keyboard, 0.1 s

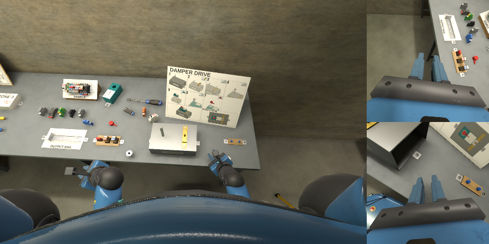R 150 830 272, -20 68 71, 76 -35 54, 20. L -386 676 147, -73 64 22, 30 0 95, 22. Base. Camera 881, 0 87 49, 100 0 0

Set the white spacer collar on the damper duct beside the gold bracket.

R> d1 r1 s1 i1 q5 l6 z30
